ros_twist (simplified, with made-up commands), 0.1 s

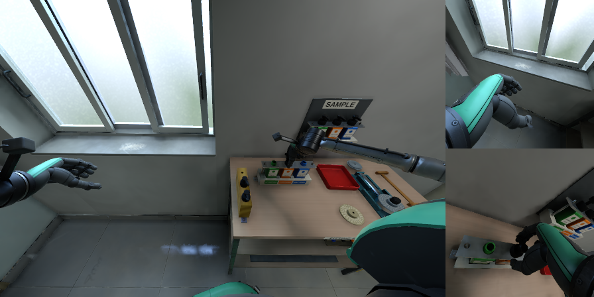R 460 -445 130, 1 0 -100, 79 -62 1, 40, tips 15 19 124, 24 74 125, 7 74 125, -10 40 66, -22 39 60. L 467 254 254, 25 -51 -82, -91 -42 -1, 64, tips 15 -7 124, 21 -86 125, 4 -86 126, -12 -87 121, -28 -89 109. Base. Camera 102 -25 600, 72 -22 -65, -28 -96 1

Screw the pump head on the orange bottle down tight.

right_twist: {linear: {x: 0.000, y: 0.000, z: 0.000}, angular: {x: 0.00, y: 0.00, z: 0.00}}
right_gripper: {position: 0.038}
right_thumb: {thumb_x: -0.001, thumb_y: 0.024, thumb_z: -0.001}
right_index: {index_x: 0.000, index_y: -0.021, index_z: 0.000}
right_middle: {middle_x: 0.000, middle_y: -0.029, middle_z: 0.003}
right_ring: {ring_x: 0.000, ring_y: 0.000, ring_z: 0.000}
right_little: {little_x: 0.000, little_y: 0.000, little_z: 0.000}
left_twist: {linear: {x: 0.000, y: 0.000, z: 0.000}, angular: {x: 0.00, y: 0.00, z: 0.00}}
left_gripper: {position: 0.064}
left_thumb: {thumb_x: 0.000, thumb_y: 0.000, thumb_z: 0.000}
left_index: {index_x: 0.000, index_y: 0.000, index_z: 0.000}
left_middle: {middle_x: 0.000, middle_y: 0.000, middle_z: 0.000}
left_ring: {ring_x: 0.000, ring_y: 0.000, ring_z: 0.000}
left_little: {little_x: 0.000, little_y: 0.000, little_z: 0.000}
cmd_vel: {linear: {x: 0.000, y: 0.000}, angular: {z: 0.00}}
